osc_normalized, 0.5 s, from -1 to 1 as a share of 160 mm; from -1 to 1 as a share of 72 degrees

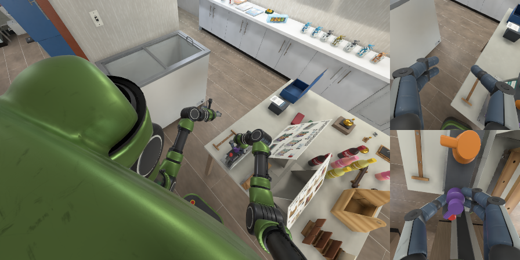R 527 79 172, 0 -2 -100, 8 -100 2, 23, tips 0 -21 145, 12 20 146, -12 19 146. L 576 332 306, 72 27 -64, 35 -94 0, 61, tips 0 39 145, 12 -38 147, -12 -38 146. Base. Camera 85 46 1008, 39 33 -86, 65 -76 0

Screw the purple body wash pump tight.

[-0.004, -0.004, 0.002, 0.003, 0.003, 0.772, 0.86, 0.000, 0.000, 0.000, 0.000, 0.000, 0.000, 0.000, 0.000, 0.000, 0.000, 0.000, 0.000, 0.000, 0.000, 0.000, 0.04, 0.000, 0.000, 0.000, 0.000, 0.000, 0.000, 0.000, 0.000, 0.000, 0.000, 0.000, 0.000]
